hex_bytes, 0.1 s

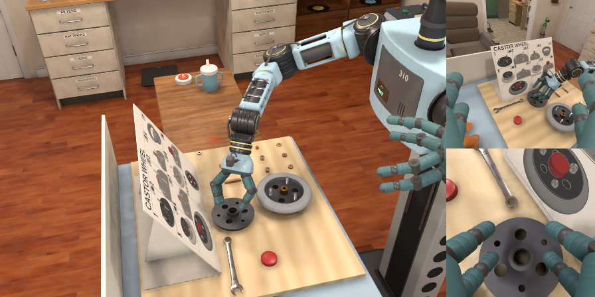R -16 860 862, -21 79 -58, -94 0 33, 49, tips 19 -33 131, 19 33 131, -19 32 131, -19 -33 131. L 267 496 606, -88 27 38, 37 -11 92, 112, tips 19 66 131, 19 -66 131, -19 -66 131, -19 66 131. Base. Camera 942, -3 62 79, 100 4 0

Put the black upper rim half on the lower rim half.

7C680184C8008008008E5800800800800800800800800800800800800800800800800800800000800800800800800800800800800800800800800800800
